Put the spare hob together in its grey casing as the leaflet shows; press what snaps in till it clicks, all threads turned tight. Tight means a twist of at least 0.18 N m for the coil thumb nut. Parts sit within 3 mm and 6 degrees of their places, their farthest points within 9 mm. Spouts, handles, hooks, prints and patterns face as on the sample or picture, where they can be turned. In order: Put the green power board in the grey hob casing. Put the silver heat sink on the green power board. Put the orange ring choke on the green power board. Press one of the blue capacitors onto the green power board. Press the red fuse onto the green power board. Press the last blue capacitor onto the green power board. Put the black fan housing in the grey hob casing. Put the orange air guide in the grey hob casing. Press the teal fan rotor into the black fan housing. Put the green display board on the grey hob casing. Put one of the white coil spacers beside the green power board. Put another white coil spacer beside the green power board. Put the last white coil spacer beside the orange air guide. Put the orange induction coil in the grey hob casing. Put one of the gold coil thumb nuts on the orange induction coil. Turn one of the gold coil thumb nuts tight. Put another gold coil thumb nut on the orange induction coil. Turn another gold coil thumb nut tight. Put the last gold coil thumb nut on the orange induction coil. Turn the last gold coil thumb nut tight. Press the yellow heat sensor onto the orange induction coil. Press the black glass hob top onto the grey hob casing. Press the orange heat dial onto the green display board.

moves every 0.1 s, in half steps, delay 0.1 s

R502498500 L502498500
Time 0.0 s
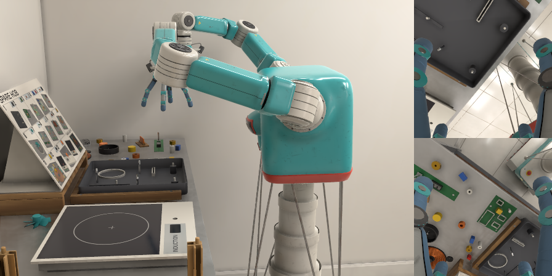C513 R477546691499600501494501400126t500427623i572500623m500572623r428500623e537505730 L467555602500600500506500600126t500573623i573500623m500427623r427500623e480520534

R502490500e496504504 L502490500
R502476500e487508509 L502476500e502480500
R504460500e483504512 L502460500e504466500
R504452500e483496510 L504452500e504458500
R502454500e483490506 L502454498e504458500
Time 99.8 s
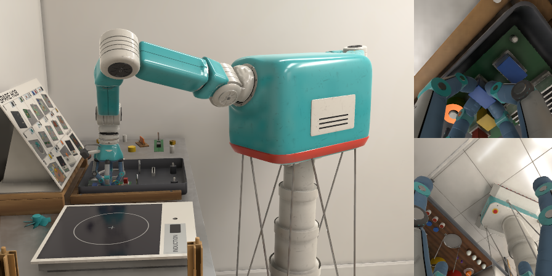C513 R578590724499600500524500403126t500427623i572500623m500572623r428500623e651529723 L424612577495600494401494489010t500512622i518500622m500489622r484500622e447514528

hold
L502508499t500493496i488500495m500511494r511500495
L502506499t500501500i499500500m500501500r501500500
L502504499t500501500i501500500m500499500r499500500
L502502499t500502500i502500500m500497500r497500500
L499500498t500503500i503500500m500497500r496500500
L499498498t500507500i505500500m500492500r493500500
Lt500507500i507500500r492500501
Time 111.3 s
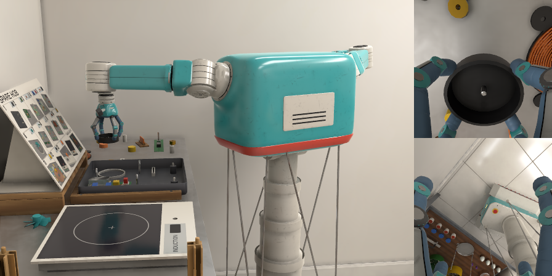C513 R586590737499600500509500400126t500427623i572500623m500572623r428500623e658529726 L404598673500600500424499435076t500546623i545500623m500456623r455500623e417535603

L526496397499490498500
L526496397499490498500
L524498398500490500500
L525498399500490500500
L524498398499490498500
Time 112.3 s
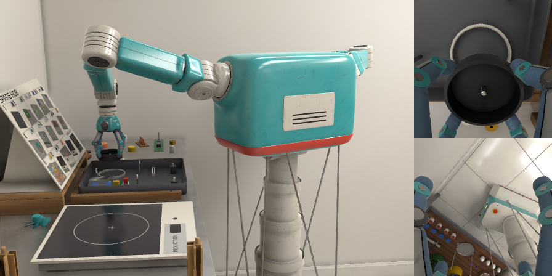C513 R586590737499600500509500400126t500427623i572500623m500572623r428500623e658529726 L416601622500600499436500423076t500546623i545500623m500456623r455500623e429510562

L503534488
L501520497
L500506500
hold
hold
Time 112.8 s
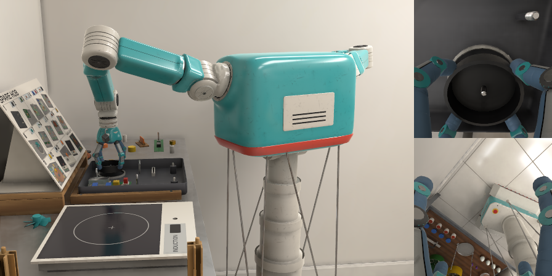C513 R586590737499600500509500400126t500427623i572500623m500572623r428500623e658529726 L417608618500600499437500422076t500546623i545500623m500456623r455500623e428511562

L502508499
L504520498
L504522498
L502516499
L502508499
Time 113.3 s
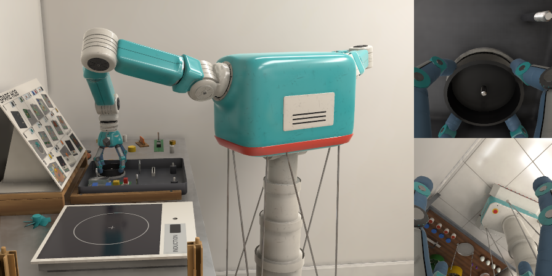C513 R586590737499600500509500400126t500427623i572500623m500572623r428500623e658529726 L418612618500600499437500422076t500546623i545500623m500456623r455500623e427513563

hold
hold
Lt500490499i483501497m500516497r516501497
Lt500497500i494500500m500505500r506500500
Lt500501500i501500500m500499500r499500500
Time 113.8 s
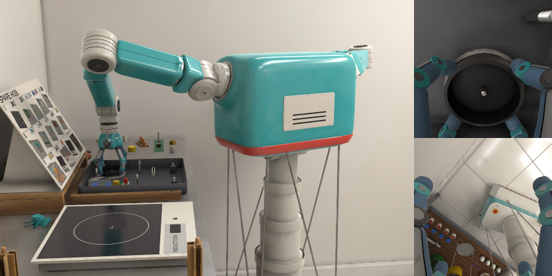C513 R586590737499600500509500400126t500427623i572500623m500572623r428500623e658529726 L418613618500600499437500422076t500546623i545500623m500456623r455500623e427514564

Lt500502500i502500500m500498500r498500500
Lt500503500i503500500m500497500r497500500
Lt500504500i504500500m500496500r496500500
Lt500505500i505500500m500493500r494500500
Lt500503500
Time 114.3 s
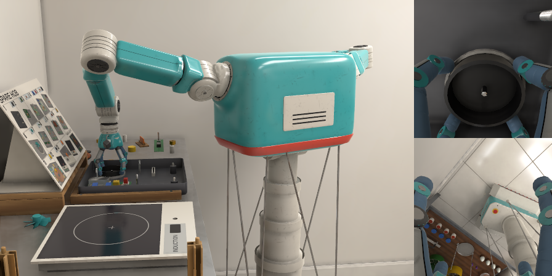C513 R586590737499600500509500400126t500427623i572500623m500572623r428500623e658529726 L418613618500600499437500422084t500550623i548500623m500453623r452500623e427514564

Lr497500500
Lr499500500
Li501500500
L500496500
L500492500
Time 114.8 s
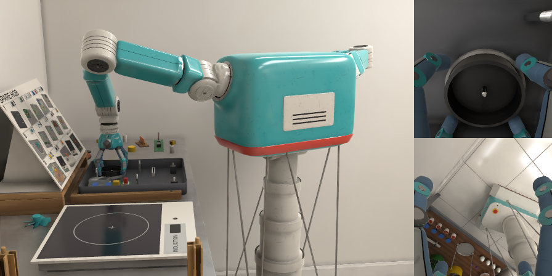C513 R586590737499600500509500400126t500427623i572500623m500572623r428500623e658529726 L418613618500600499437500422092t500553623i552500623m500447623r447500623e427514564

L499480498
L499464498
L500444500
L500432500
L500436500500502500500
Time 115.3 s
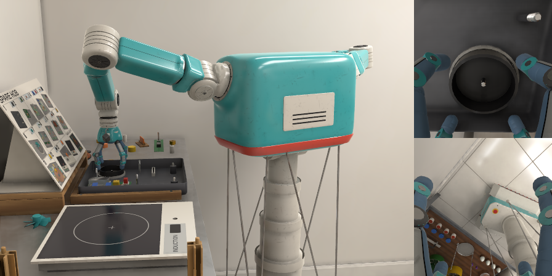C513 R586590737499600500509500400126t500427623i572500623m500572623r428500623e658529726 L417606618500600499437500422092t500553623i552500623m500447623r447500623e429510562

L500448500503504501500
L501470497e512492488
L502488499500502500500
hold
hold
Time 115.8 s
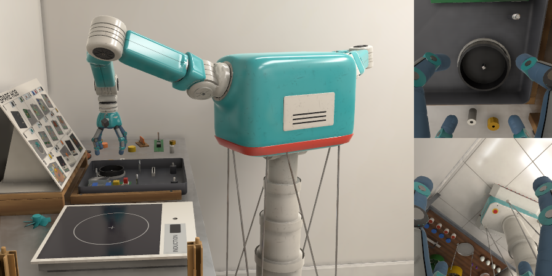C513 R586590737499600500509500400126t500427623i572500623m500572623r428500623e658529726 L418596618500600500435500424092t500553623i552500623m500447623r447500623e433505558

hold
L499498498
B502500497
B506500489
B508500482
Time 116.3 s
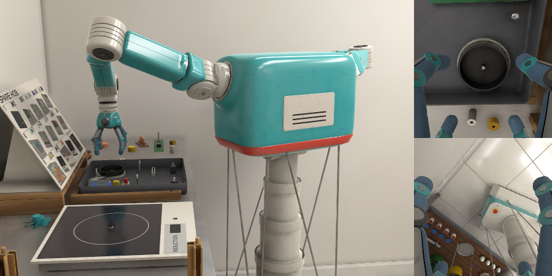C513 R586590737499600500509500400126t500427623i572500623m500572623r428500623e658529726 L417596618500600500435500424092t500553623i552500623m500447623r447500623e433505559

B506499484
hold
hold
hold
hold
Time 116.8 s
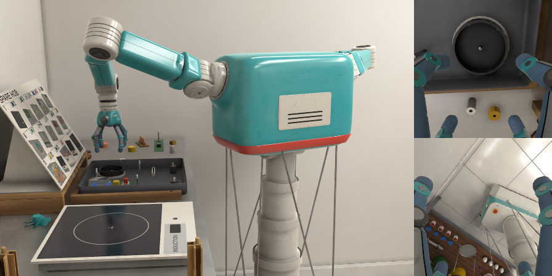C513 R589590738499600500505500400126t500427623i572500623m500572623r428500623e660529724 L416596626500600500432500426092t500553623i552500623m500447623r447500623e429505565

hold
hold
L501498502t500499500i499500500m500501500r501500500 B500500500
L502496521500502500500t500490500i491500500m500509500r509500500
L505496545500506500500t500488500i488500500m500512500r512500500
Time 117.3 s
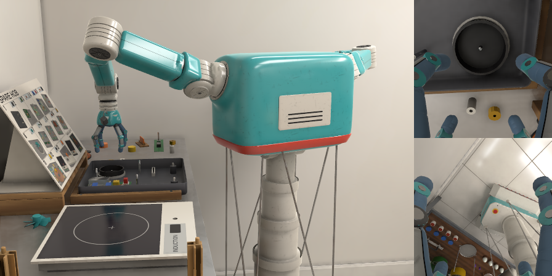C513 R589590738499600500505500400126t500427623i572500623m500572623r428500623e660529724 L416596626500600500432500426092t500553623i552500623m500447623r447500623e429506566

L509496568500516500500t500490500i488500500m500512500r512500500
L511496585500524500500t500495500i488500500m500512500r512500500
L511498594500530500500t500490500i488500500m500512500r512500500
L511498594501532502500t500489500i488500500m500512500r512500500
L513498593503534501500t500488500i488500500m500512500r512500500
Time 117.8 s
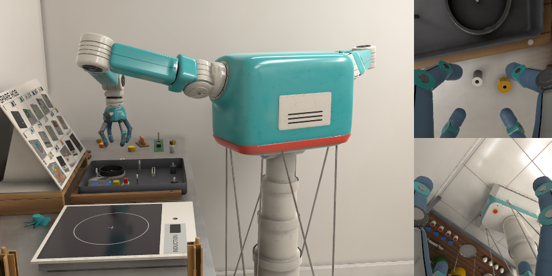C513 R589590738499600500505500400126t500427623i572500623m500572623r428500623e660529724 L418595645500600500421500439061t500539623i536500623m500464623r464500623e420517578

L512498595502536499500t500488500i487500500m500512500r512500500
L512498595500536500500t500488500i489500500m500511500r511500500
L512498595500536500500t500495500i494500500m500506500r506500500
L511498594501534502500t500495500i496500500m500504500r504500500e497530590
L512498591501534502500t500496498i493500497m500506497r506500497
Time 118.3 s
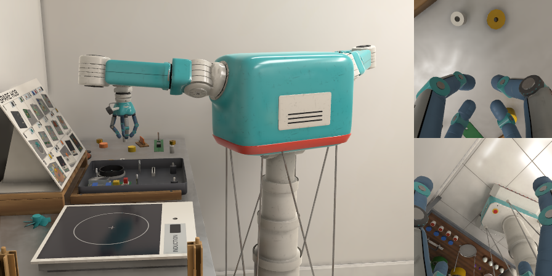C513 R589590739499600500505500400126t500427623i572500623m500572623r428500623e660529724 L421596671501600500405500468027t500521623i520500624m500480623r480500623e414531600

L513496593502534499500t500497500i499500500m500502500r502500500
L513498593502534499500t500499500
L511498594501536502500i502500501
L511498594501536502500
L513496593501536502500
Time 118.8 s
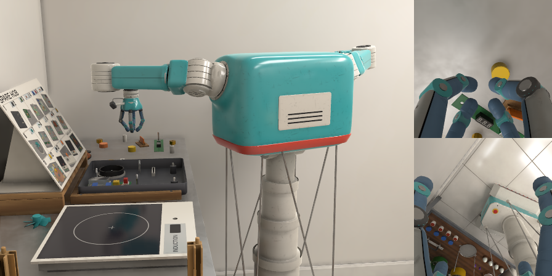C513 R589590738499600500505500400126t500427623i572500623m500572623r428500623e660529724 L424596696500600500400500500022t500518623i518500623m500482623r482500623e418538625

L513496593502534499500
L511498589502534499500
L509498581501530502500
L508498563501524502500
L506496542501516502500
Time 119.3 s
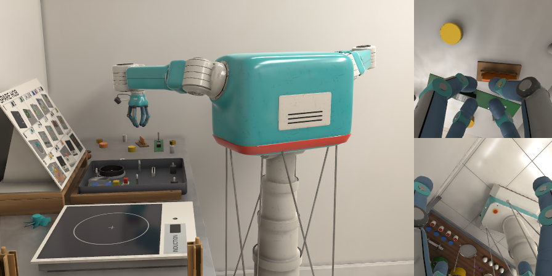C513 R589590739499600500505500400126t500427623i572500623m500572623r428500623e660529724 L427596721501600500405501531022t500518623i518500623m500482623r482500623e431540649

L501496520
hold
hold
hold
L501498497
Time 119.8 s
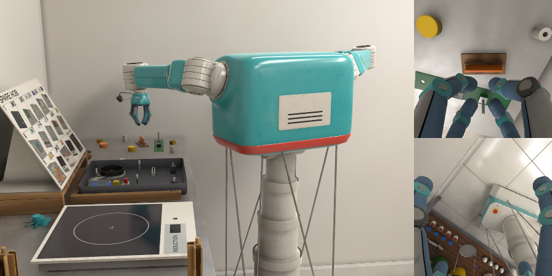C513 R589590739499600500505500400126t500427623i572500623m500572623r428500623e660529724 L427595727500600500407500537022t500518623i518500623m500482623r482500623e436540655

L501500497
L502512499
L502528499
L503546501
L503552501
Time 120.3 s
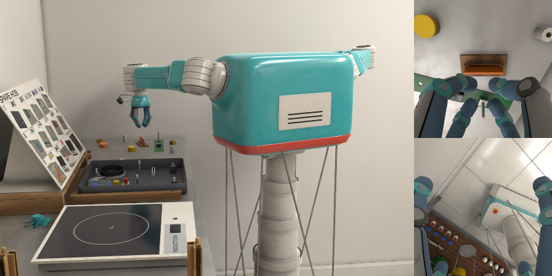C513 R589590739499600500505500400126t500427623i572500623m500572623r428500623e660529724 L428599727500600500407500537022t500518623i518500623m500482623r482500623e437542655

L502548499
L502540499
L502530499
L500520500
hold
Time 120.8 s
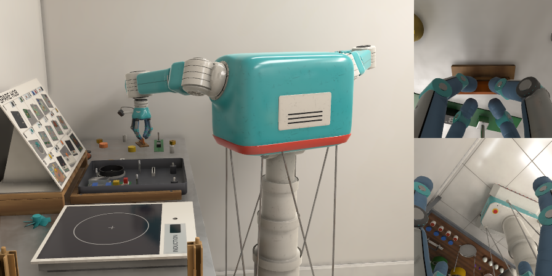C513 R589590739499600500505500400126t500427623i572500623m500572623r428500623e660529724 L428611727500600500407500537022t500518623i518500623m500482623r482500623e439548657

L501502497
hold
hold
Lt500497501i495500500m500505500r505500500
Lt500496501m500506500
Lt500495500i494500500m500506500r506500500
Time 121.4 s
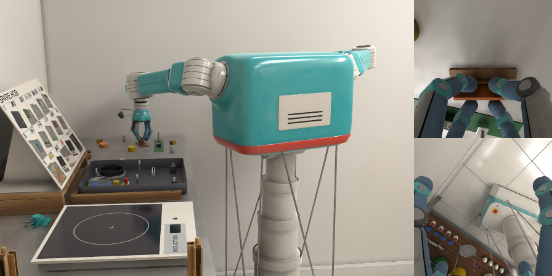C513 R589590739499600500505500400126t500427623i572500623m500572623r428500623e660529724 L428613727500600500407500537020t500517623i517500623m500483624r483500624e439549657

Lt500494500i494500500m500506500r506500500
Lt500494500i494500500m500506500r506500500
Lt500494499i494500499m500506499r506500499
Lt500497498i495500497m500506497r505500497
Lt500492495i488500492m500513492r513500492
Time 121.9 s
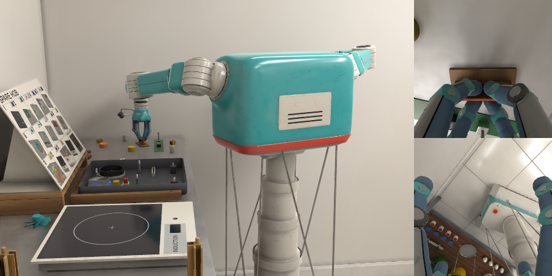C513 R589590739499600500505500400126t500427623i572500623m500572623r428500623e660529724 L428613727500600500407500537007t500510624i510500624m500490625r490500624e439549657

Lt500487492i481500488m500519487r519500488
Lt500486491i480500487m500520486r520500487
Lt500487492i481500488m500519488r519500488
hold
hold
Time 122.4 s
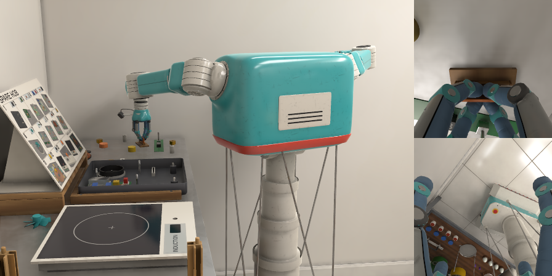C513 R589590739499600500505500400126t500427623i572500623m500572623r428500623e660529724 L428613727500600500407500537003t500509623i509500623m500492623r492500623e439549657

L502480499
L502462499
L499444498
L499434498
L499436498
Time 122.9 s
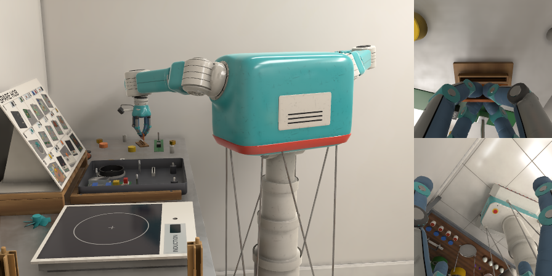C513 R589590739499600500505500400126t500427623i572500623m500572623r428500623e660529724 L428606727500600500407500537003t500509623i509500623m500492623r492500623e438545656

L502448499500502500500
L499470498
hold
L501496497
L502496499
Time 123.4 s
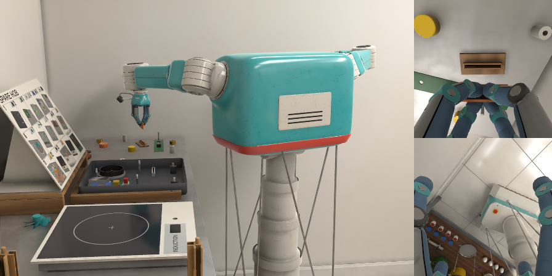C513 R589590739499600500505500400126t500427623i572500623m500572623r428500623e660529724 L428596727500600500407500538003t500509623i509500623m500492623r492500623e437540656

B499500501
B492500506
B478500515
B463500525
L503490487 B452500531
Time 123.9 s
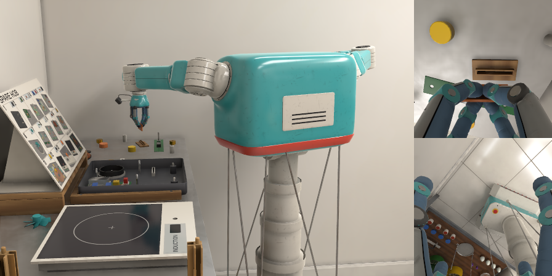C513 R588590734500600499508499400126t500427623i572500623m500572623r428500623e660529723 L427597718500600499406500535003t500509623i509500623m500492623r492500623e438540649

B446500538
R498498501 B446501542
B449502543
B458503540
L500498500 B472504535
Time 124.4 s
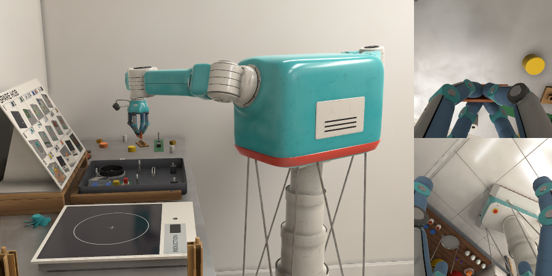C513 R590589712499600500518500402126t500427623i572500623m500572623r428500623e663529709 L432596680500600500403500526003t500509623i509500623m500492623r492500623e449540613

B487504529
hold
R499500503 L499500503
R506498498 L506494500
L506492498
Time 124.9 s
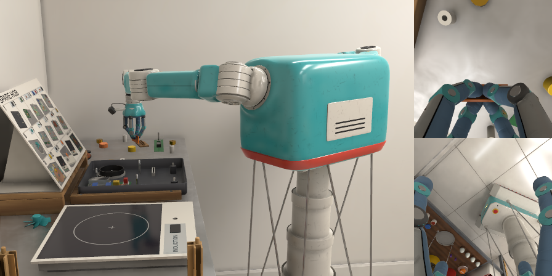C513 R587590709500600500523500403126t500427623i572500623m500572623r428500623e660529707 L430596668500600500402500520003t500509623i509500623m500492623r492500623e452540599

hold
hold
hold
hold
L509496481500506500500 B500500500
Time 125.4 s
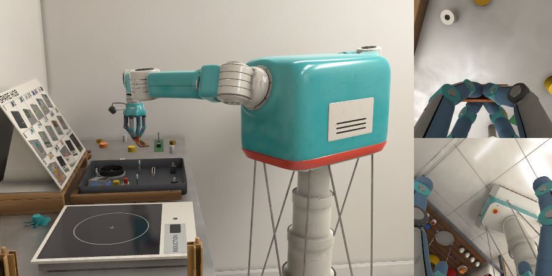C513 R587590708499600500524500403126t500427623i572500623m500572623r428500623e660529707 L431596668500600500402500520003t500509623i509500623m500492623r492500623e453540599

L516500464500512500500
L525500440500518500500
L534502427500524500500
L540502419500528500500
L542502412499528498500
